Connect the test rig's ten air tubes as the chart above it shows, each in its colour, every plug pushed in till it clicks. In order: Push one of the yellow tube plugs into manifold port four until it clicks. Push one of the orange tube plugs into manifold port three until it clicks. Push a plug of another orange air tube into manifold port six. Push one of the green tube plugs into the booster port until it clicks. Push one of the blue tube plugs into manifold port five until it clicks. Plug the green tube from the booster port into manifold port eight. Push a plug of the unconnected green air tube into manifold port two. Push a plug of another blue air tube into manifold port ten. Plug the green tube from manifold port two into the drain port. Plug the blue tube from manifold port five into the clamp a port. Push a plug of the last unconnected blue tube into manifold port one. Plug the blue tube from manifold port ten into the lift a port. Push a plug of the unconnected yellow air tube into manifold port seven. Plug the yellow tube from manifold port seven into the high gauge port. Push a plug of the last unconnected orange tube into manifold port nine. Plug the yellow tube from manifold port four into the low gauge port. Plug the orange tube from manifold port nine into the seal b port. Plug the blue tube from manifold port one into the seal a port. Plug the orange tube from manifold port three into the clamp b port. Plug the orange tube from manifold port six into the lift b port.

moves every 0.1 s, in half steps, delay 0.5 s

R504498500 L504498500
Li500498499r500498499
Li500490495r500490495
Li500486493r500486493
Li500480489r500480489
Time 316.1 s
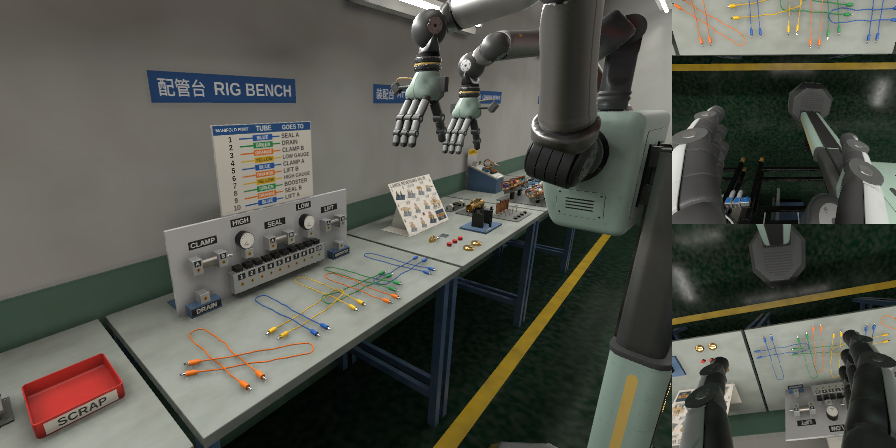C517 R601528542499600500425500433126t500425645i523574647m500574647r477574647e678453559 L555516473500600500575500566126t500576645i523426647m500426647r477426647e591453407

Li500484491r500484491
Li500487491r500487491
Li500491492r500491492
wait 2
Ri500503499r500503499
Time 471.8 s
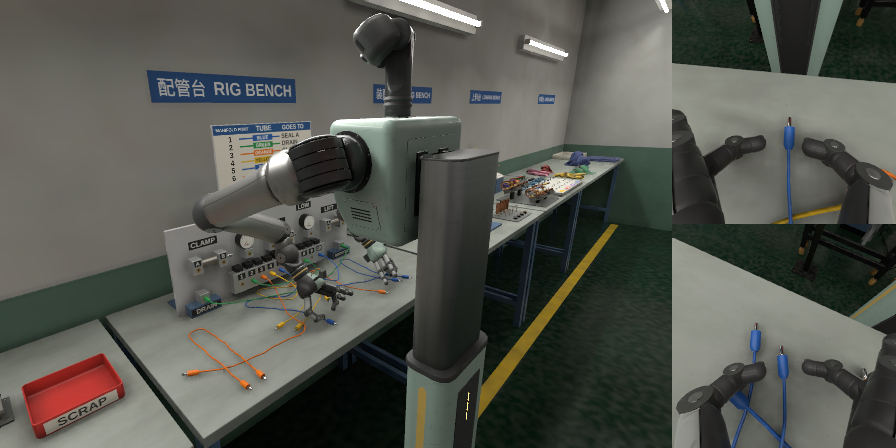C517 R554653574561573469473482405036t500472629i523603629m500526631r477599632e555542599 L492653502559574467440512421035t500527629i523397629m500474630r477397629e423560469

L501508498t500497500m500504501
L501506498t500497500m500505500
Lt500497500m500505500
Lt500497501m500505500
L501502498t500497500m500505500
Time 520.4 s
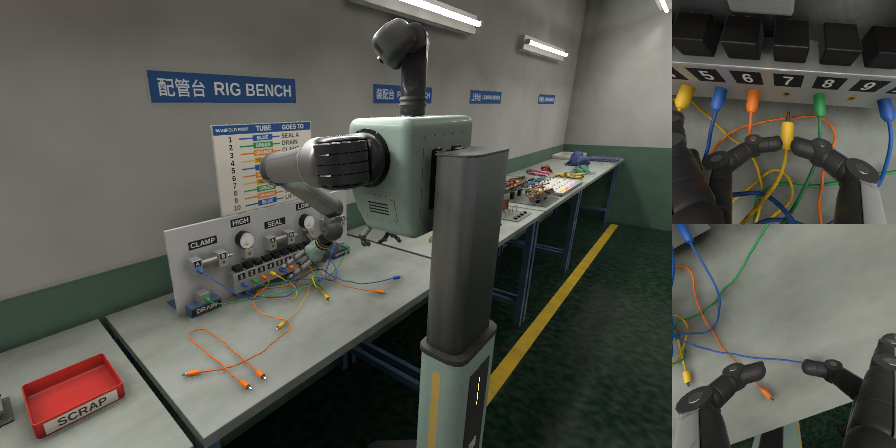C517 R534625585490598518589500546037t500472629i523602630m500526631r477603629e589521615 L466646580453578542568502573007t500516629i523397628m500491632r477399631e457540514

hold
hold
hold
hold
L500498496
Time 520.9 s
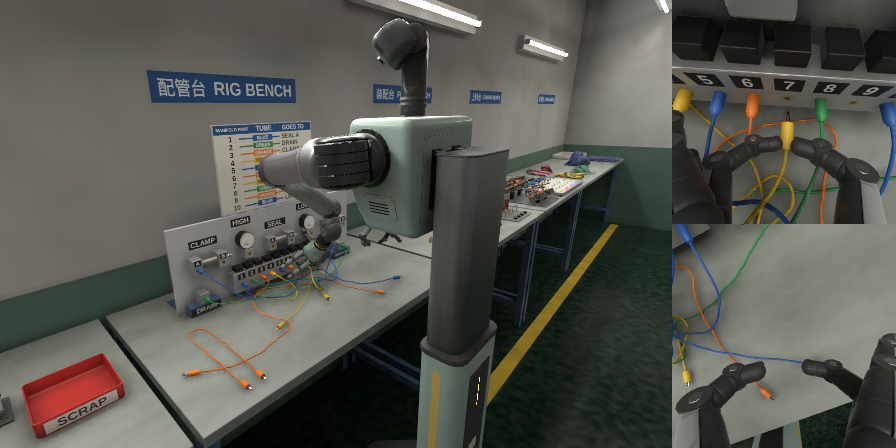C517 R535625585490598518589500546037t500472629i523602630m500526631r477603629e589521615 L465646580453577542568502573007t500516629i523397628m500491632r477399631e456541514

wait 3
L493500501
L487500506502500501500
L485500505e494508493
L488500504501502503500e489514489
L492500503e492510493
L492498503502500501500e494510493
L492498503
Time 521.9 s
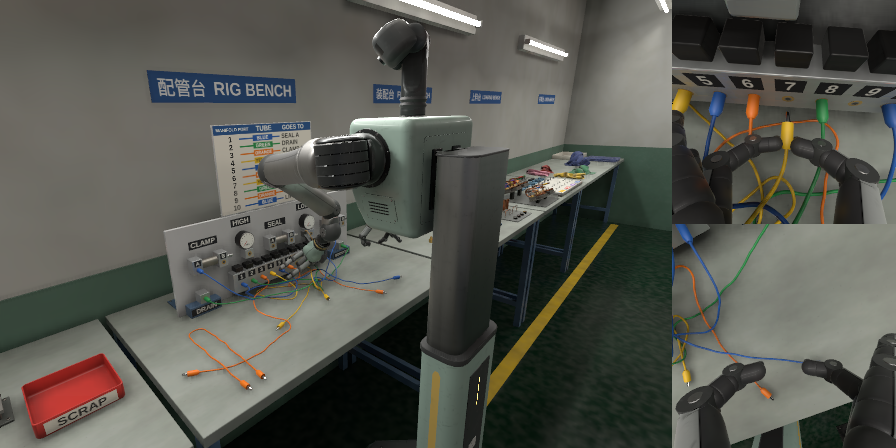C517 R535625585490598518589500546037t500472629i523602630m500526631r477603629e589521615 L464646581453577542568502573007t500516629i523397628m500491632r477399631e456541514

L492498503
L491498507
L489498506
L489496506
L489496506
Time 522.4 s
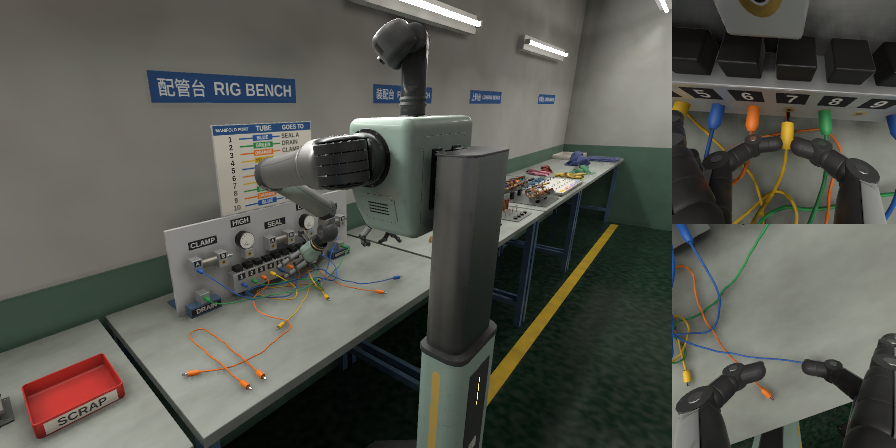C517 R534625585490598518589500546037t500472629i523602630m500526631r477603629e589521615 L461647583452576543569502573007t500516629i523397628m500491632r477399631e454543512

L490498504
hold
hold
L496496499t500499500i500501501m500495499r500498498
L497496497t500503500m500490499r500497497
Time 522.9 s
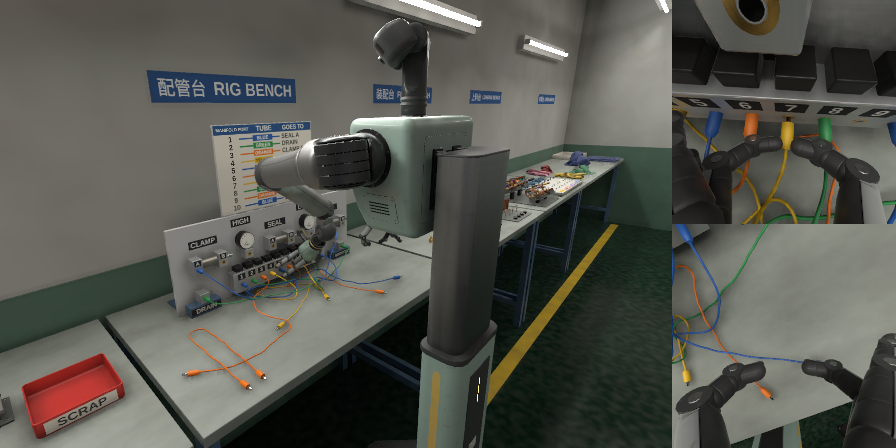C517 R535625585490598518589500546037t500472629i523602630m500526631r477603629e589521615 L460646585452576543569502573007t500516629i523397628m500491632r477399631e454543511

L500498496m500489498r500498498
L503498493t500504500m500491499r500497497
L508502486m500496500
L509506482t500501500m500501501r500498498
L508506486
L503504493m500503501
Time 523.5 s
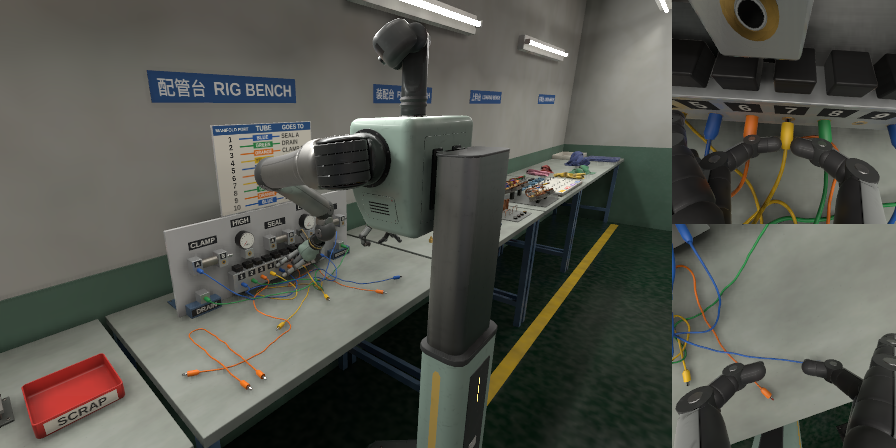C517 R534625585490598518589500546037t500472629i523602630m500526631r477603629e589521615 L459646585452576543569502573010t500516629i523397629m500488631r477399630e454543511

R501498498 Lt500499500
hold
hold
hold
Lt500497500m500504499r500498498
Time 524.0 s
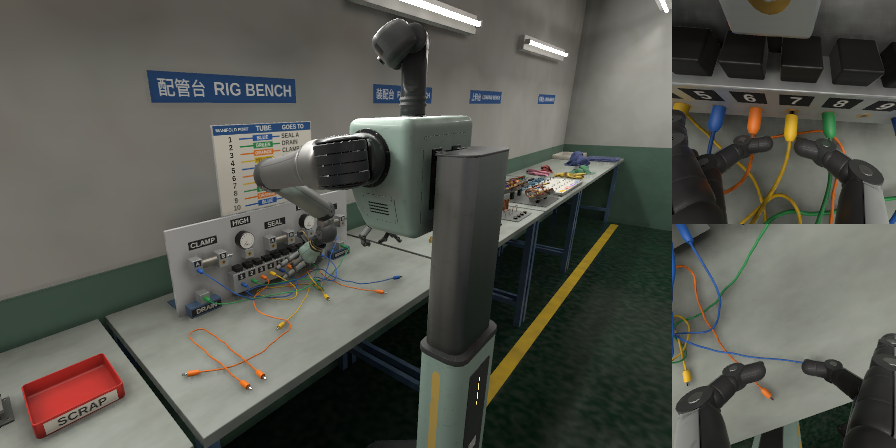C517 R534625585490598518589500546037t500472629i523602630m500526631r477603629e589521615 L460647582452576544569502573020t500519629i523398629m500482630r477399631e453544511

Lt500496500m500506499
Lt500501500
Lt500501500m500505500
Lm500505500
Lm500505500
Lm500506500
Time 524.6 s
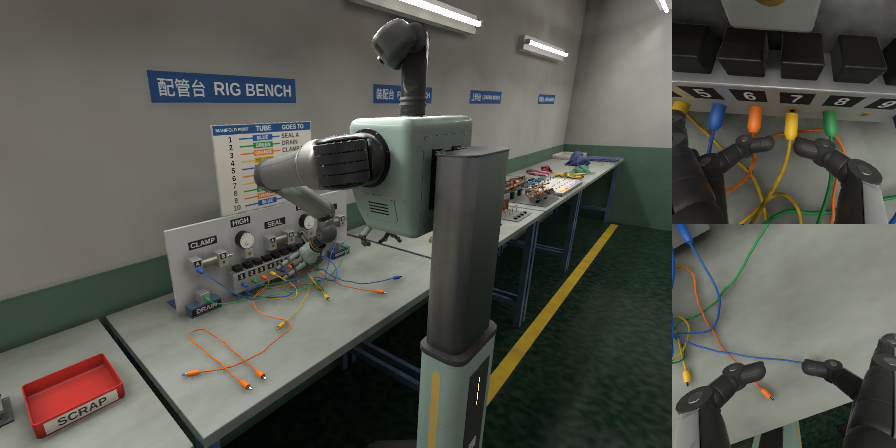C517 R535625585490598518589500546037t500472629i523602630m500526631r477603629e589521615 L461648582452576543569502573018t500519629i523398629m500483631r477399631e453544511

Lm500506500
Lm500506499
Lm500507499
Lm500507499
Lm500507499
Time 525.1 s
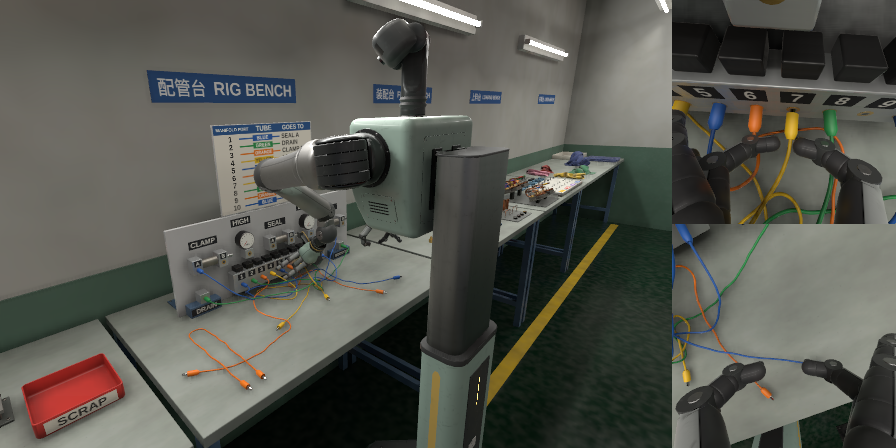C517 R535625585490598518589500546037t500472629i523602630m500526631r477603629e589521615 L461648582452576543569502573012t500519629i523398629m500489631r477400631e453544511

Lt500496499m500504497r500498498
Lt500489496i500503503m500511492r500501500
L501500498t500483491i500505504m500520483r500503502
L497502501t500481488i500506505m500524479r500505504
L494502504t500482489i500506505r500505504
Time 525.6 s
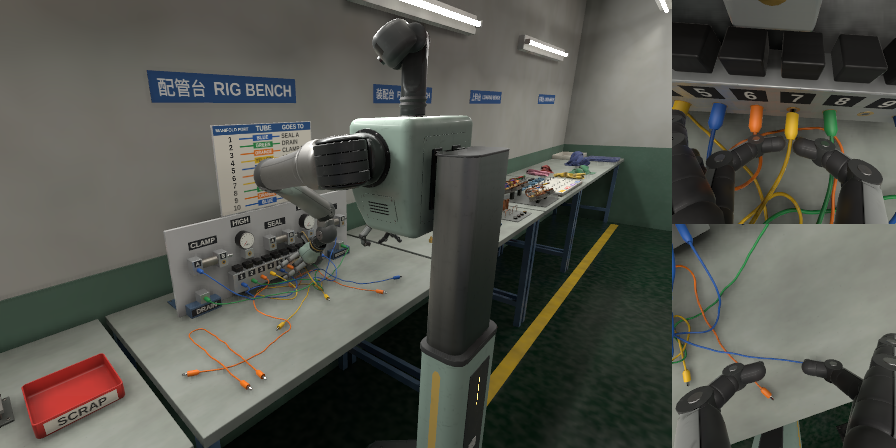C517 R535625585490598518589500546037t500472629i523602630m500526631r477603629e589521615 L461648582452576543569502573006t500519629i523398629m500495632r477400631e453544511

L491498507t500485491i500506505m500521484r500504503
L485496509i500507505
L480496511t500486492i500507504m500521484
L478494513t500485491i500507504m500522483r500502501
L475494514i500507504r500502501
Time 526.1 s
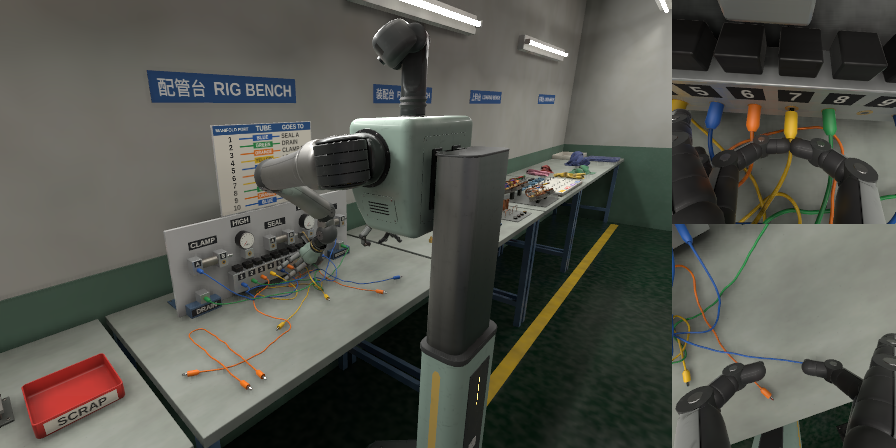C517 R535625585490598518589500546037t500472629i523602630m500526631r477603629e589521615 L461648582452576543569502572000t500514628i523402632m500500629r477405636e454545511

L474494516i500507504r500503502
Li500507504r500505503
Lr500506503
Lr500504502
Lr500504502
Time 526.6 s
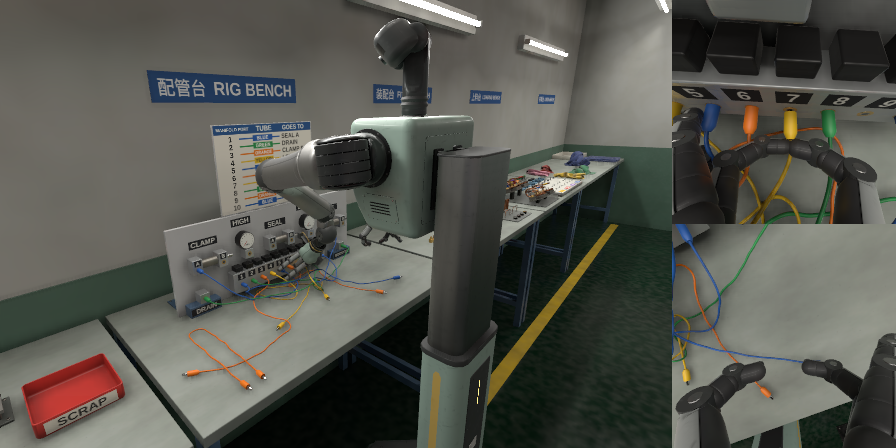C517 R535625585490598518589500546037t500472629i523602630m500526631r477603629e589521615 L461649583453577543569502572000t500512627i523409638m500500628r477409639e454545511

L484494509t500487493i500505503m500518486r500501501
L491494501t500498499i500498499m500502496r500493496
L495494496t500510503i500492495m500482502r500487491
L498494495t500515502i500492494m500476502
L507486488501496496500t500517502i500489492m500473502r500489491
L519472473500494494500t500516502m500475502r500490491
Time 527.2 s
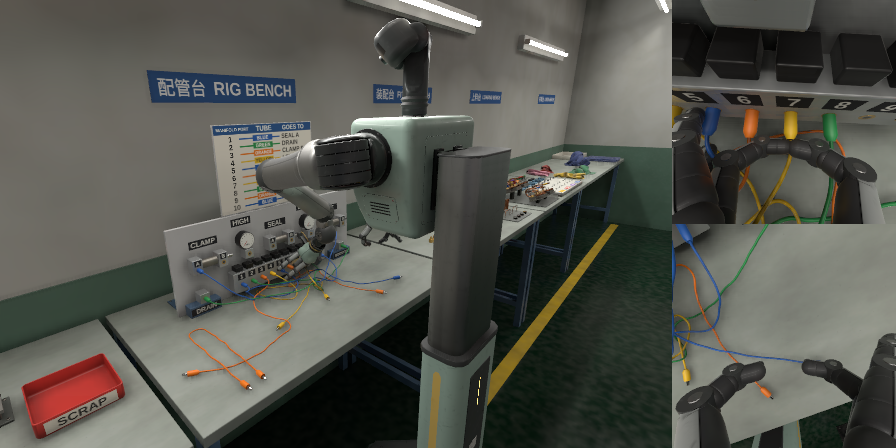C517 R535625585490598518589500546037t500472629i523602630m500526631r477603629e589521615 L460649584452577543569502572000t500512627i523410639m500500628r477414641e454545511

L525462460502484484500t500513501m500478501r500494495
L522462455506466468500t500505501m500490501r500498498
R497500492500506500500 L518468451508454458500t500499500m500502501r500501501
R488502487495516502500 L513474447505448455500t500496500m500507501
R479504477491530507500 L508478443503446456500t500496500m500507500
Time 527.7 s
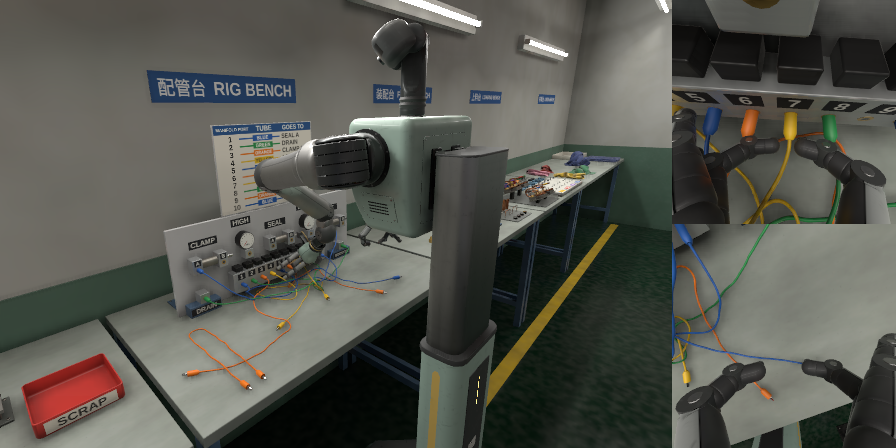C517 R534626585490598518589500546037t500472629i523602630m500526631r477603629e589521615 L460648583452576543568501573019t500522629i523403633m500485628r477402633e453544511

R470504467485544509500 L504482437501444460500e461494458
R462504455481556510500 L502484430499442461500e462476461
R458504449478562511500 L500486425496442462500e464464462
R456504448477564508500 L497490421493440465500m500501500e464464460
R454504447478566506500 L495490416490438466500e464472451
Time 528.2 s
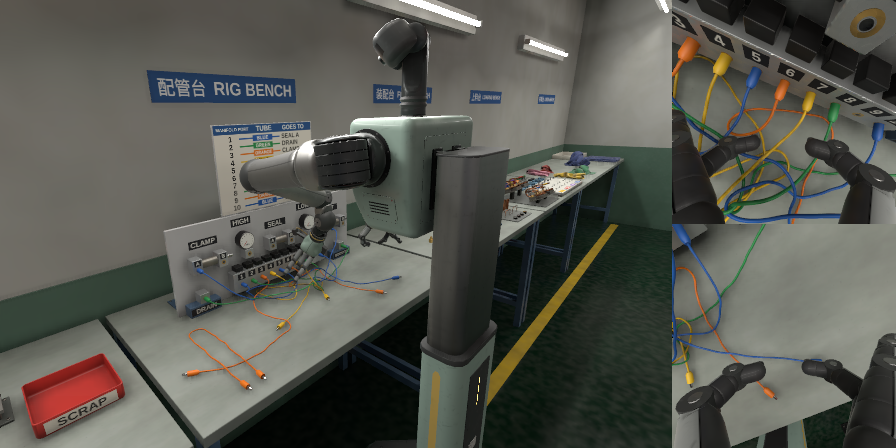C517 R534626584490598517591502541037t500472629i523602630m500526631r477603629e588522615 L466639571464587534539481590043t500530629i523397629m500469631r477397629e444544503

R454504447476566506500 L493492411487438467500e463492438
R453504446475564503500 L491496406484440470500e464492434
R453506445474566500500 L488498400481438473500e468484435
R453506446476566501500 L489498399480438475500e469490427
R454506447475566498500 L487500393477438478500
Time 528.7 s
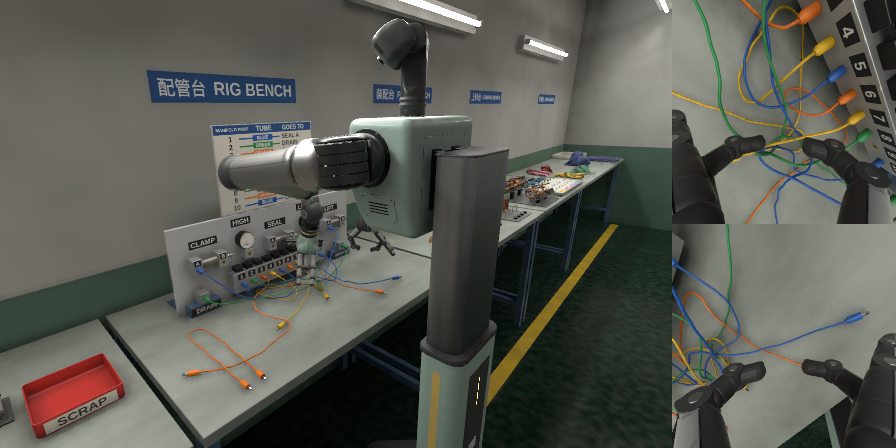C517 R523627573487599506599513489037t500472629i523602630m500526631r477603629e579525615 L467636553483597518479479596037t500528629i523397629m500473631r477397629e433538491

R454504447474564496500 L487502389474438479500
R454504447473564493500 L484502386471440482500e481496419
R454506447473564491500 L482506385469442485500e486488423
R454508447474562490500 L481508382467442487500e490494423
R454508447472562489500 L479510375463442490500e495502416
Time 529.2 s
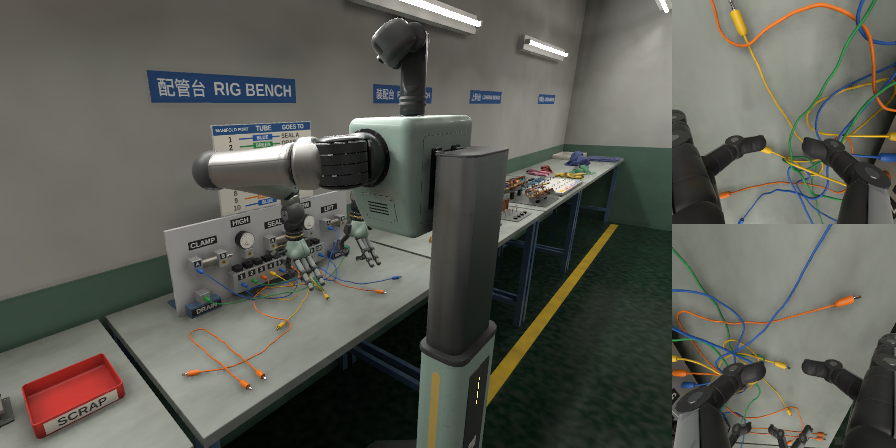C517 R510629559484598492573506432037t500472629i523602630m500526631r477603629e568530614 L465635527505600500427503569036t500528629i523397629m500474631r477397629e423535473

R454506447473562487500 L478512373462444493500e499494428
R454508447472562484500 L480518369459444494500e502496436
R454510447472560484500 L477522370457446495500
R456512448471560482500 L478528368454448497500
R456512450470560479500 L477532376455454499500
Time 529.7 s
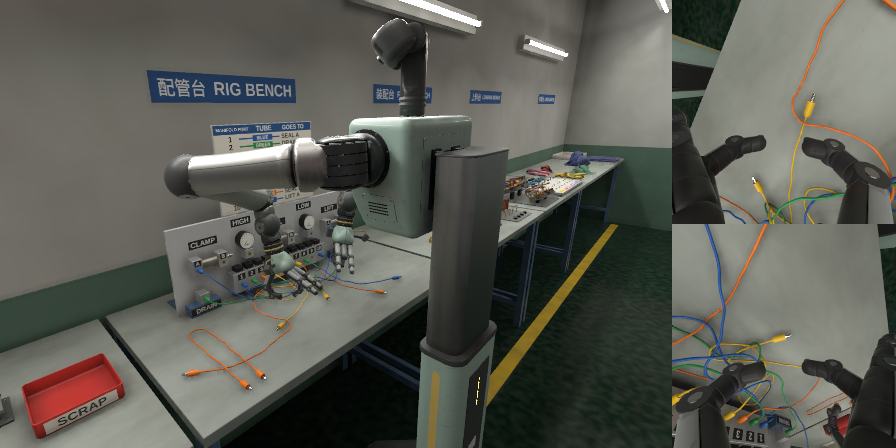C517 R497631544481596478520481404037t500472629i523602630m500526631r477603629e559539610 L460636496526595482405529514036t500528629i523397629m500474631r477397629e418534449

R454512449470560477500 L479540386456458502500
R454514447470558477500 L485544414466470504500
R454516447469556475500e474546468 L493542448482486501500
R456518450468556472500e473544465 L499530476e499514513
R456518450469556470500 L501514492
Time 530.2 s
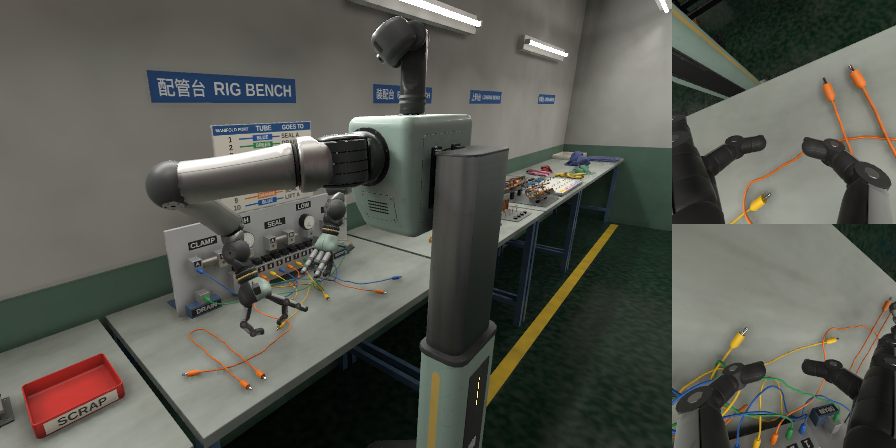C517 R484634530478591464462458417037t500472629i523602630m500526631r477603629e551549605 L454642461545583466415527454036t500528629i523397629m500474631r477397629e419536430

R456522448469554470500
R455526445470552468500
R456530448470550468500
R459536453471546469500
R466540461477534476500
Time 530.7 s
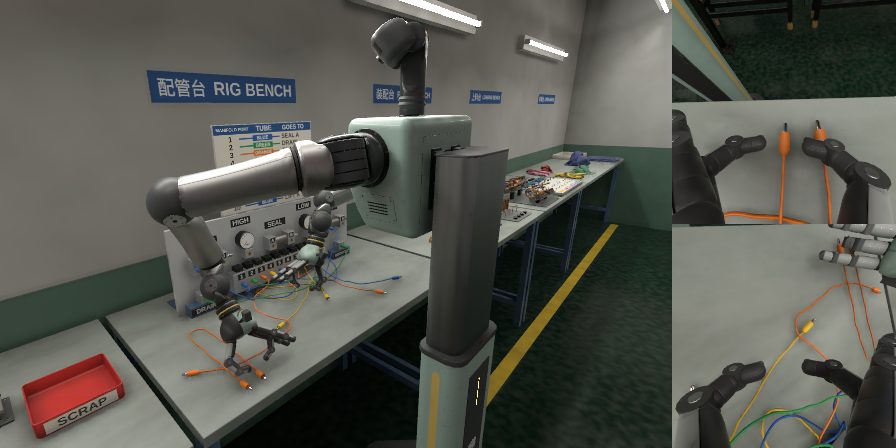C517 R470639515476584451417456465037t500472629i523602630m500526631r477603629e544562596 L450652441554573458429513431036t500528629i523397629m500474631r477397629e420542427

R475538471489516489500
R488528482497506497500
R497512492
hold
hold
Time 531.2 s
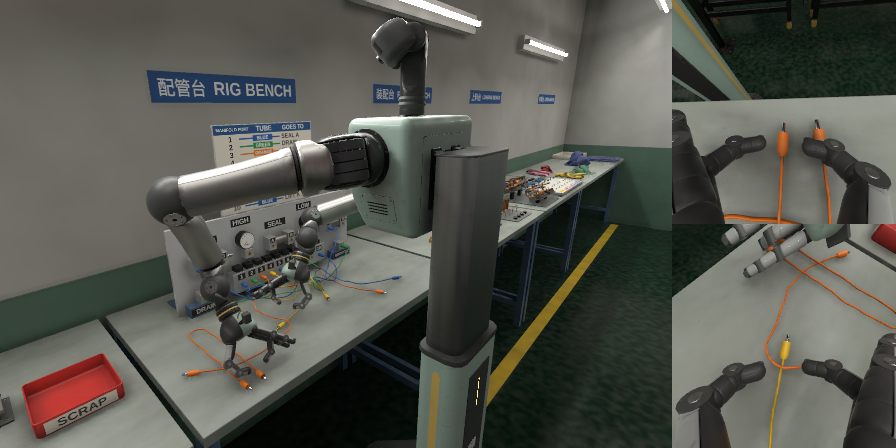C517 R457647501474576440403482519037t500472629i523602630m500526631r477603629e539576582 L450653440553574458429513431036t500528629i523397629m500474631r477397629e420542427

hold
hold
hold
hold
R504496501 L503498503
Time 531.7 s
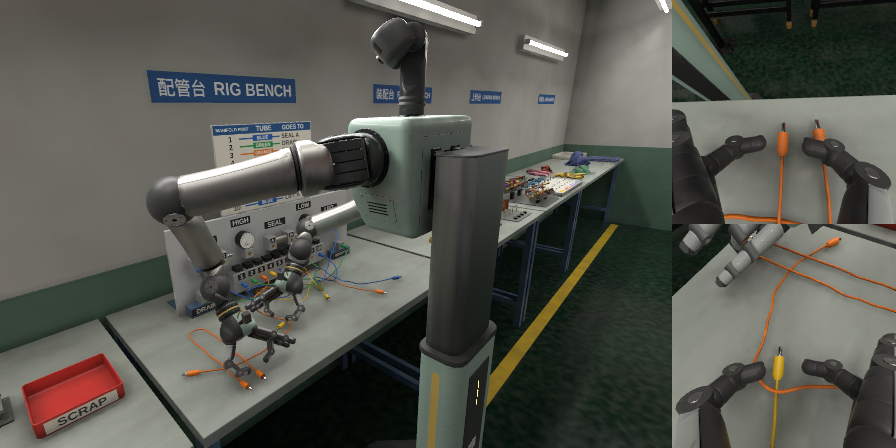C517 R453653497474574438404489527037t500472629i523602630m500526631r477603629e536580576 L450653441553574458428513431036t500528629i523397629m500474631r477397629e420542427

L505498504
hold
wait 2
R506504502500512500500t500504500i500501499m500497500
R509508506499522502500t500506500m500495500e528516511
R510512506499520502500e527516509
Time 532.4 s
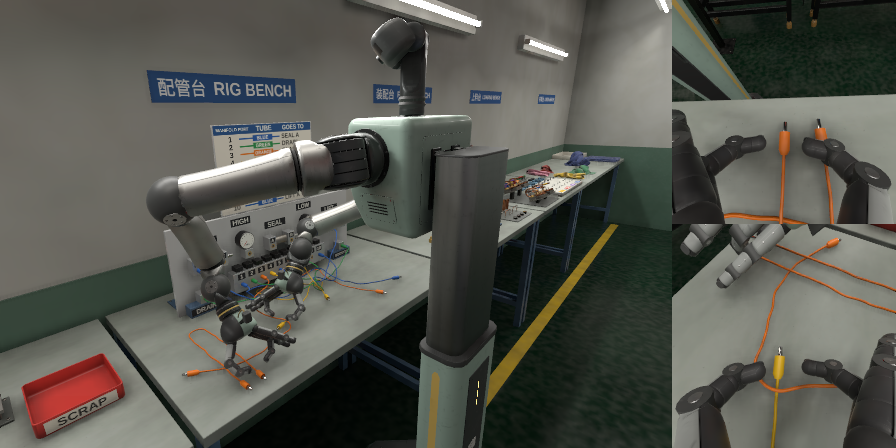C517 R453653497473574438404488527037t500472629i523602630m500526631r477603629e536580576 L450653441553574458428513431036t500528629i523397629m500474631r477397629e420542427

R507514503500514500500m500495500
R504516500t500502500m500495500
R501516498t500502500m500495500
R503514499t500503499m500495500
R504508501t500504499m500495500
R504502501t500504500m500495500
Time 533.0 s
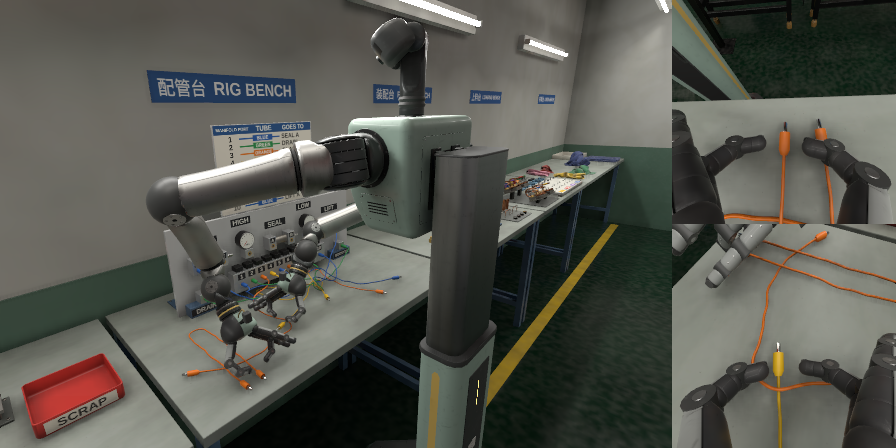C517 R454654498466574441408488538029t500476629i523601631m500522631r477603629e541583578 L450653441553574458428513431036t500528629i523397629m500474631r477397629e420542427

R502500501t500504500m500495500
R502500501t500504500m500495500
Rt500504500m500495500
R502500501t500504500m500495500
Rt500500499m500499499
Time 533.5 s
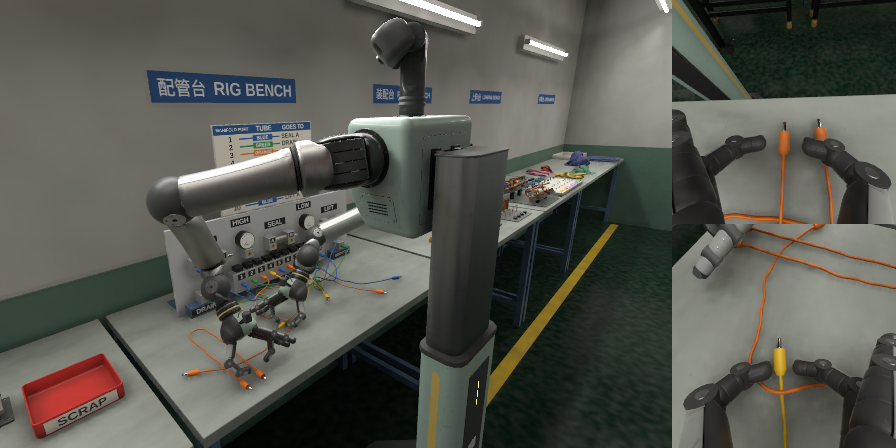C517 R454659498465574443409488540019t500479629i523601631m500516631r477603629e542585576 L450653441553574458429513431036t500528629i523397629m500474631r477397629e420542427

Rt500507496i500499500m500489494r500498502
R502502501t500514491i500497502m500480485r500495504
Rt500518488i500494505m500474480r500493506
Ri500495504
Ri500496503r500494505
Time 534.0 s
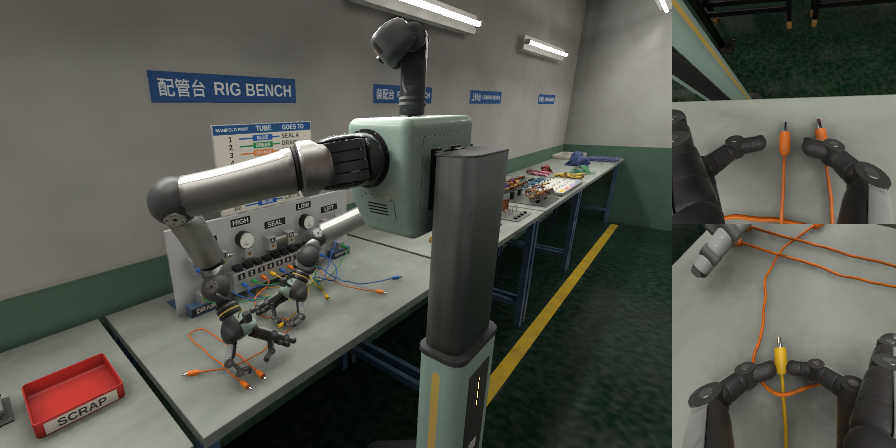C517 R454659498465574443409488540009t500483630i523601631m500510631r477603629e542585576 L450653441553574458428513431036t500528629i523397629m500474631r477397629e420542427

Rt500518488i500496503r500494505
Rt500519488i500506495m500474480r500504496
Ri500506495
hold
Ri500506495
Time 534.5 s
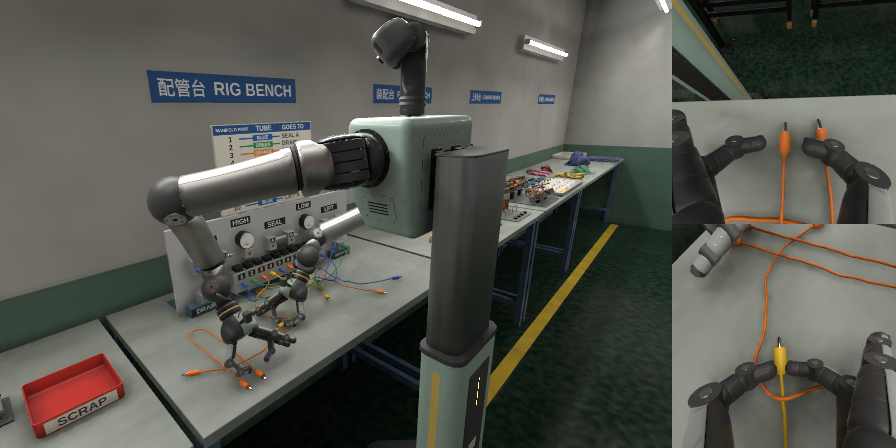C517 R454659498465574443409488540008t500484629i523594637m500509630r477600631e542585576 L450653441553574458428513431036t500528629i523397629m500474631r477397629e420542427

hold
hold
Ri500506495
hold
hold
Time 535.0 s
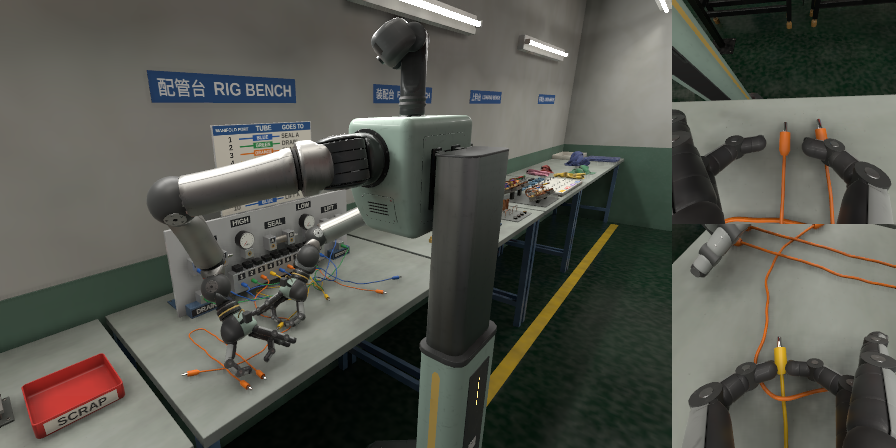C517 R454659498465574443409488540008t500484630i523593637m500509631r477603629e542585576 L450653441553574458428513431036t500528629i523397629m500474631r477397629e420542427

hold
R502478501505496504500
R501454503509492510500
R500436506520478521500
R501430509530464532500
R497430512535456536500e468438532
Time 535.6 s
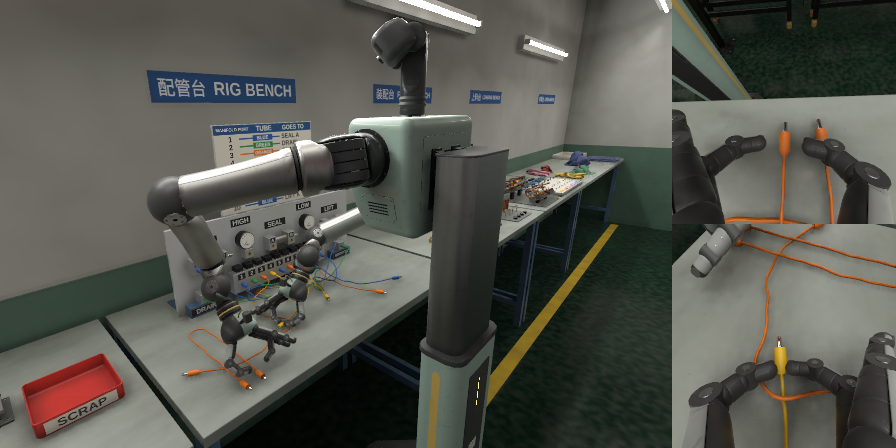C517 R454659498465574443409488540008t500484630i523597634m500509631r477604628e542585576 L450653441553574458428513431036t500528629i523397629m500474631r477397629e420542427

R498434516540454535500e465432529
R498440516540454534500e466432521
R498444516541452532500
R498450516542450530500
R497454518543450528500
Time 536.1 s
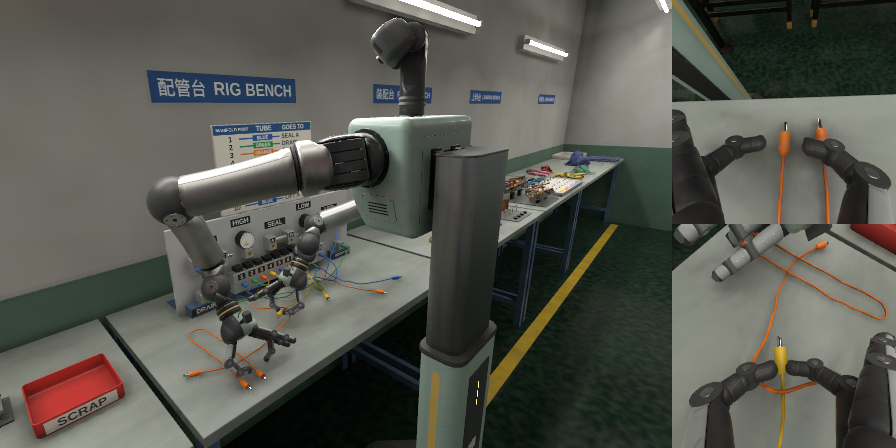C517 R454647500462577448407470523007t500484630i523597634m500509631r477604628e540578582 L450653441553574458428513431036t500528629i523397629m500474631r477397629e420542427

R497456518543450526500
R497460518544450524500
R497464518545450522500e468432494
R497468518544448520500e470432490
R496470520545448518500e474436490
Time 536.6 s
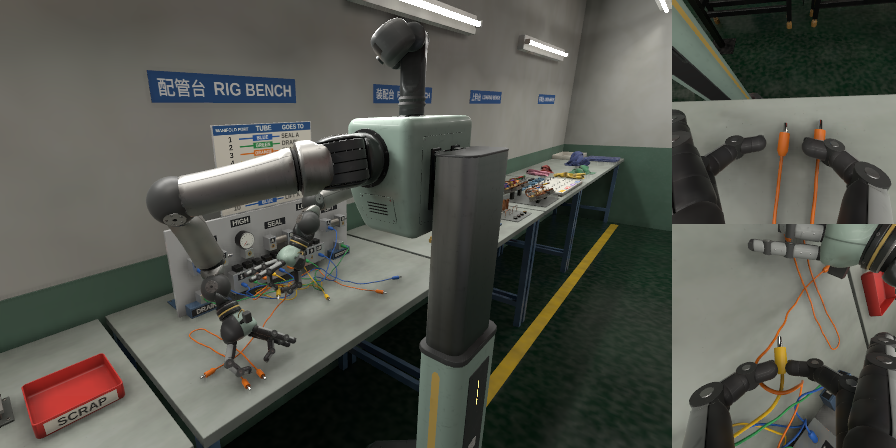C517 R452631504458582461424445466007t500484630i523597634m500509631r477604628e532560588 L450653441553574458428513431036t500528629i523397629m500474631r477397629e420542427

R498474521545448516500e474438483
R499476519546448514500e474438483
R496478520547446512500e475438477
R496482520546448510500
R496484520546448508500
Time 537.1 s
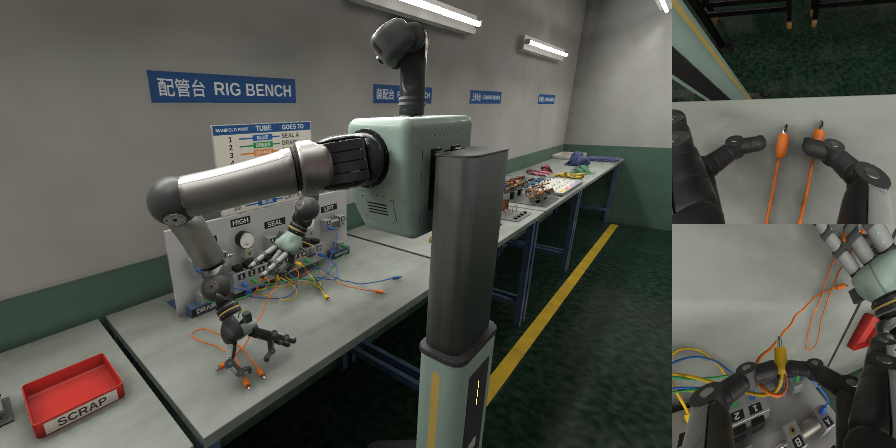C517 R450621510455586476464458417007t500484630i523597634m500509631r477604628e524543588 L450653441553574458428513431036t500528629i523397629m500474631r477397629e420542427

R496486520547446506500
R495488522546446503500
R494492521547446502500
R494494521548448500500e479458457
R494494521548448498500e481456456
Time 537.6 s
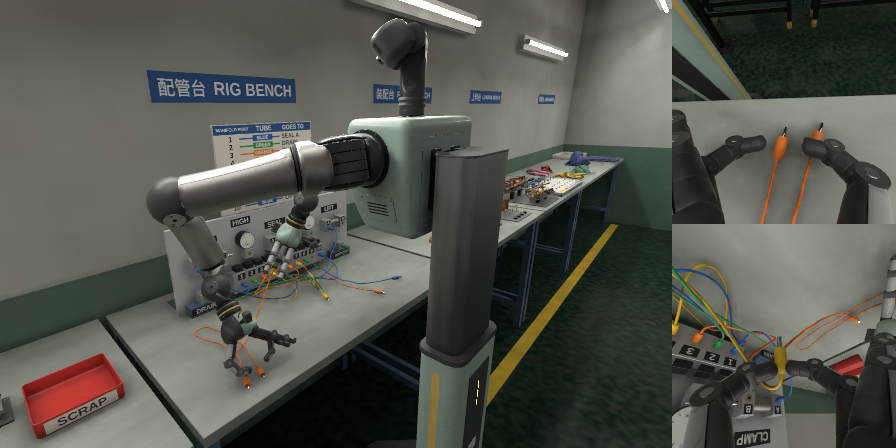C517 R449616516453588491514497401007t500484630i523597634m500509631r477604628e518526583 L450653441553574458428513431036t500528629i523397629m500474631r477397629e420542427

R492496520547446495500e482462454
R492500520546448493500e484468455
R491500522546448493500e484488464
R490502524547448491500e485520479
R490506524548448487500e487540490
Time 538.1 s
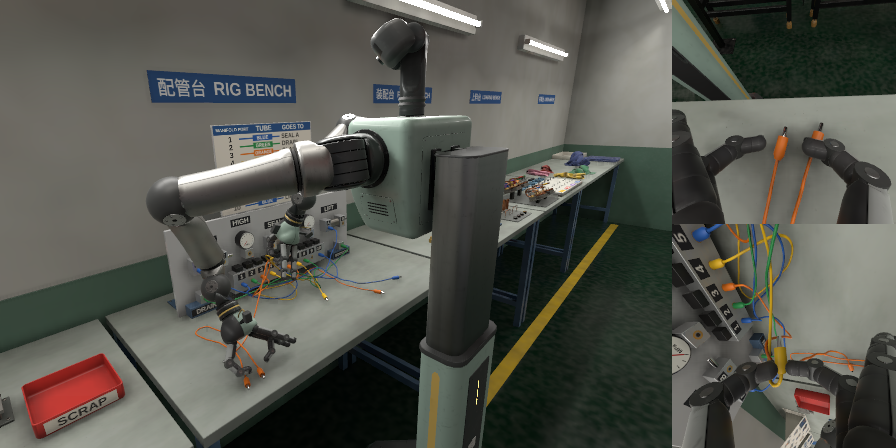C517 R447613522452588506559537429007t500484630i523598634m500509631r477604628e513514574 L450653441553574458428513431036t500528629i523397629m500474631r477397629e420542427

R488508525547448485500e486536486
R484508524547450485500e488528482
R483510526548450483500e487530480
R481512525547452480500e486528475
R479514526546454477500e487530473
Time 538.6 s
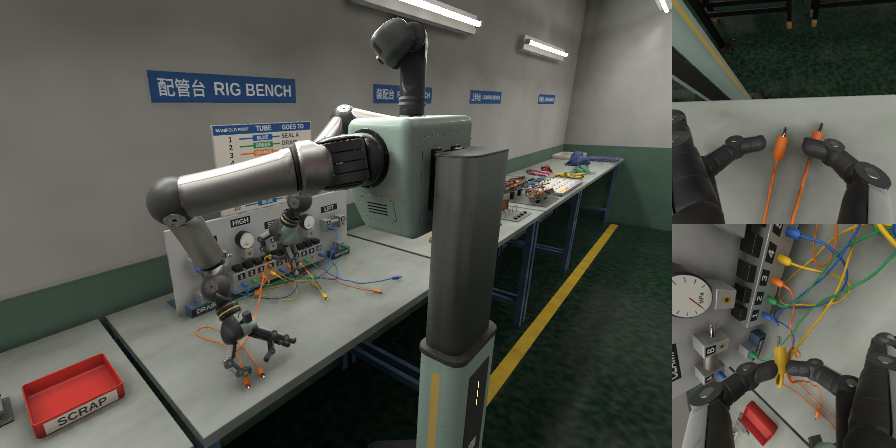C517 R443613528452585521585551486007t500484630i523598634m500509631r477604628e509509564 L450653441553574458428513431036t500528629i523397629m500474631r477397629e420542427

R476512527541458480500e489528478
R475512529533466483500e494526487
R475510531522476487500e494524493
R476506527512486492500e499520502
R480502524e502522512
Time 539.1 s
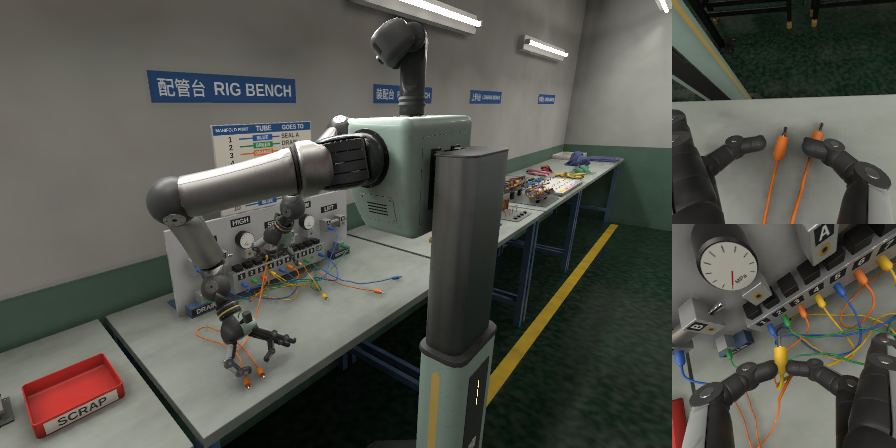C517 R439617535454581536584528546007t500484630i523598634m500509631r477604628e505517560 L450653441553574458428513431036t500528629i523397629m500474631r477397629e420542427

R488500514
R498498506
R503498499501500503500
R504498500
hold
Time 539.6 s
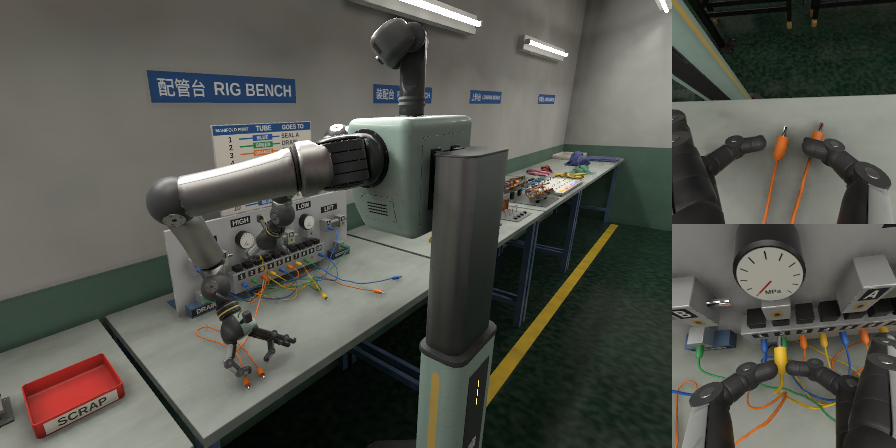C517 R431620543455578544570500571007t500484630i523598633m500509631r477604628e504523557 L450653441553574458428513431036t500528629i523397629m500474631r477397629e420542427

hold
hold
hold
R499496502498500499500 L503502510500516500500t500499500m500502500
R495494507497500497500 L503506519500530500500t500495500m500505500
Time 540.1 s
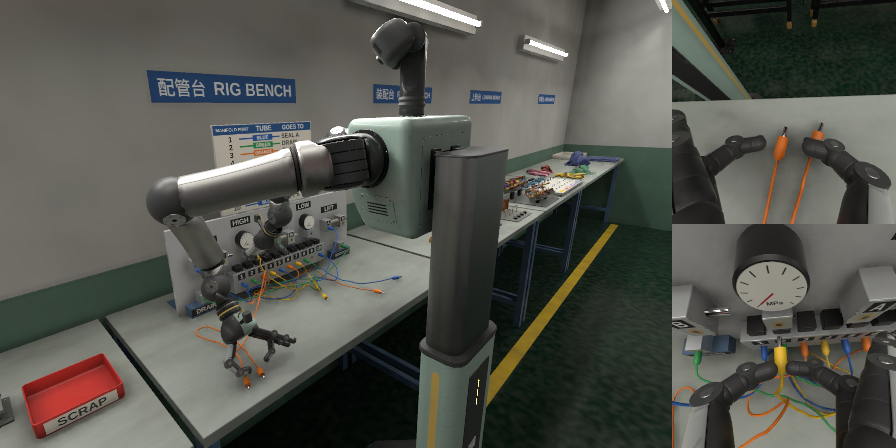C517 R429620545454577544570500572007t500484630i523598633m500509631r477604628e504525558 L450653441553574458428513431036t500528629i523397629m500474631r477397629e420542427

R494496509 L504510521499528502500
R496496509498502499500 L504514517499520502500m500505500
R498496506 L504516506500510500500t500497499m500505500
R497496503 L503514499t500497499m500505500
R496498505 L501512498m500505500
R495498507e502514505 L502508501t500497500m500505500
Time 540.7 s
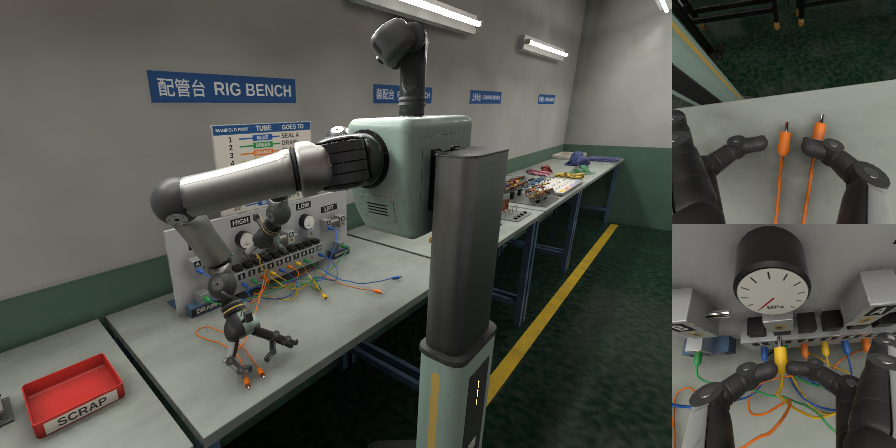C517 R428620546456578544570500572007t500484630i523598633m500509631r477604628e504525559 L450654443547574451420513442032t500526629i523397629m500477631r477397629e420543433

R494498510e501520509 L504504501t500497500m500505500
R494498510e501518507 Lt500496500m500505500
R493496512 Lt500496500m500505500
R491496511 Lt500496500m500505500
R494498509 Lt500496500m500505500
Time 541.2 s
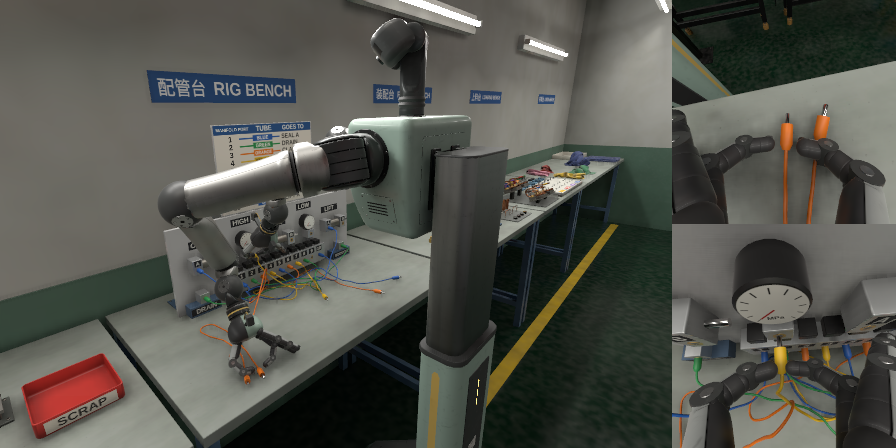C517 R426619547456579544570500571007t500484630i523598633m500509631r477604628e504525559 L450658444544574448416512447020t500522629i523397629m500484630r477397629e420546439

Lt500495500m500505500
R497498507 L502500501t500497498i500501501m500506497r500501501
Lt500496498i500502502m500506496r500503503
Li500503502m500507496r500504504
Rt500513492i500504496m500480487 Lt500495498i500503503m500508496
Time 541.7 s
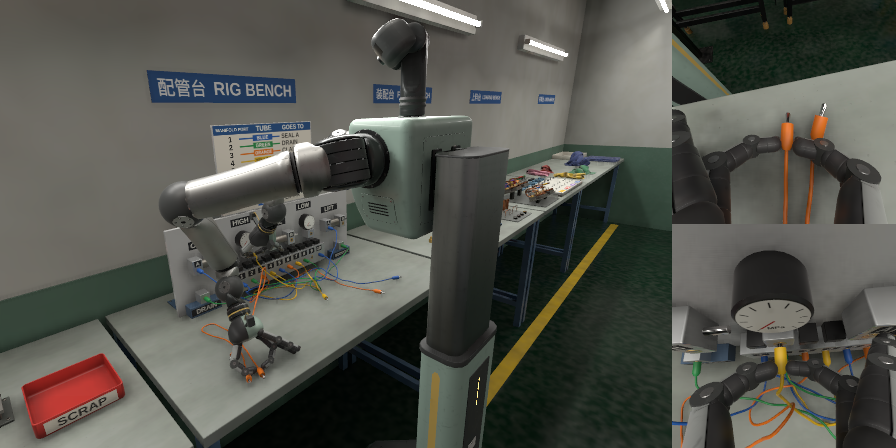C517 R425619549456579543570500571007t500484630i523598633m500509631r477604628e505527561 L450658445544574448416512447010t500518629i523397629m500490631r477397629e420547439

R500498504t500504498i500501499m500493497 Lm500509495
R502496501t500499500i500500501m500499500 Lt500494497i500505504
R503496499m500501500 Li500503503m500510494r500502501
R506498496t500499500i500501499
R516504493t500498500i500500501m500502500 Lt500493496i500502502m500512493r500503502
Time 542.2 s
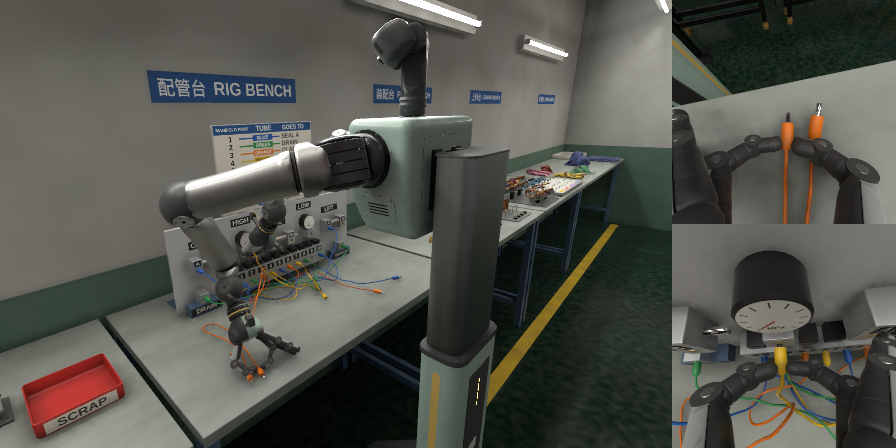C517 R425619549456579543570500571007t500484630i523598633m500509631r477604628e505527561 L450658445544574448416512447008t500516629i523400631m500491631r477400632e420547439

R523508492t500496500i500498502m500504500 Lt500492496i500502501r500506505
R517506494t500495499i500502499m500508499 Li500501500m500513492r500506504
R510504497i500503497m500506499r500499501 Lt500491495m500514491r500506505
Rt500499499i500505496
Rt500501500i500504496 Lt500490494i500497497m500516490r500506505
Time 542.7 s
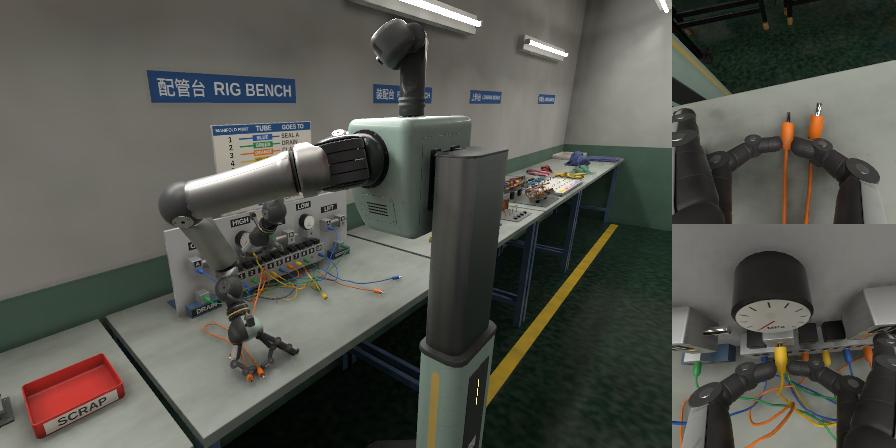C517 R425619549456579543570500571009t500483630i523598633m500510632r477604628e505527561 L450658445544574448416513447007t500516629i523403634m500491631r477402633e420547439

Rt500502500i500503497 Lr500504503
Lt500489494i500497498m500517489r500502502
Rt500503500m500498500
Rt500505500m500495500 Lt500488493m500519487r500502502
Rt500505500
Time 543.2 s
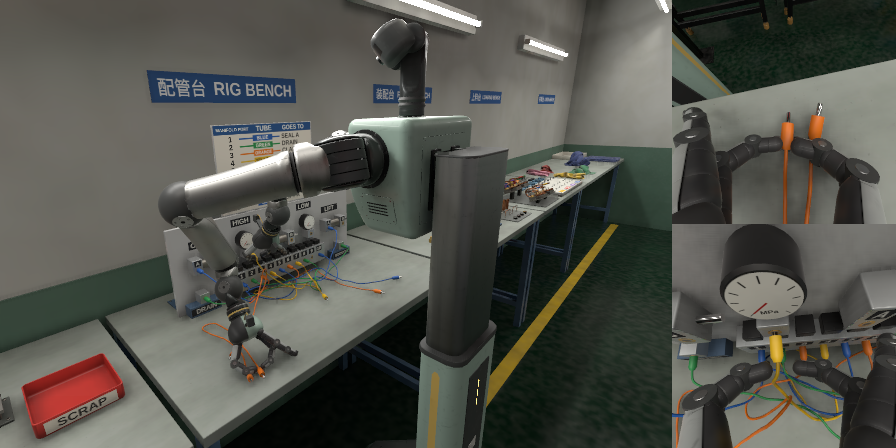C517 R428621548456579543570500571020t500479629i523600631m500517631r477603629e505528561 L450658445544574449416513447007t500516629i523409638m500491631r477403634e420547439

Rt500504500m500495500 Lt500487492i500500499m500520486r500504503
Rt500498500m500495500
Rm500495500 Lt500486492i500501501m500522485
Rm500495500 Lt500486491i500506504m500522484r500504503
Rm500495500
